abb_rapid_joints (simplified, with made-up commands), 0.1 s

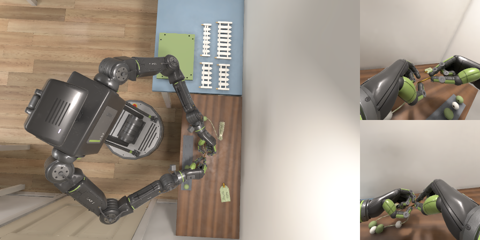R joints 51 27 -74 86 19 -14 90, 564 64 132, 10 81 -58, 94 11 31, 0, tips 16 39 124, 17 54 126, 6 44 68, -10 42 61, -22 40 55. L joints 30 39 -52 92 19 -11 90, 571 92 97, 29 -81 -50, -95 -20 -22, 5, tips 17 -32 106, 18 -61 108, 6 -43 74, -10 -40 66, -21 -39 60. Torso joints 461. Base. Camera 415 82 1263, -5 10 -99, 89 46 0
T_ROB_R: MoveAbsJ [51.2,26.8,-73.8,86.2,18.9,-13.8,90.1], v10, fine, tool0;
T_ROB_R: g_MoveTo 0.0;
T_ROB_R: Set_thumb [16.0,39.4,124.2];
T_ROB_R: Set_index [16.9,53.6,125.8];
T_ROB_R: Set_middle [6.4,43.6,67.6];
T_ROB_R: Set_ring [-9.6,41.7,60.7];
T_ROB_R: Set_little [-21.6,40.4,54.7];
T_ROB_L: MoveAbsJ [30.2,39.4,-51.8,91.5,18.6,-10.9,89.8], v10, fine, tool0;
T_ROB_L: g_MoveTo 4.9;
T_ROB_L: Set_thumb [17.2,-32.3,106.0];
T_ROB_L: Set_index [18.1,-61.4,107.9];
T_ROB_L: Set_middle [5.8,-43.1,74.3];
T_ROB_L: Set_ring [-9.8,-40.0,66.4];
T_ROB_L: Set_little [-21.4,-38.7,60.0];
Set_torso [461.0];
Set_base [0.0,0.0,0.0];

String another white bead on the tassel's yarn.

T_ROB_R: Set_thumb [16.5,44.1,122.8];
T_ROB_R: Set_index [17.3,48.9,123.6];
T_ROB_R: Set_middle [6.4,43.6,68.0];
T_ROB_R: Set_ring [-9.7,41.7,60.9];
T_ROB_R: Set_little [-21.4,40.3,54.8];
T_ROB_L: MoveAbsJ [30.2,39.4,-51.9,91.5,18.7,-10.8,89.8], v10, fine, tool0;
T_ROB_L: g_MoveTo 0.0;
T_ROB_L: Set_thumb [17.2,-36.3,106.0];
T_ROB_L: Set_index [18.1,-56.4,107.9];
T_ROB_L: Set_middle [5.7,-43.3,74.0];
T_ROB_L: Set_ring [-9.9,-40.2,65.7];
T_ROB_L: Set_little [-21.3,-38.8,59.5];
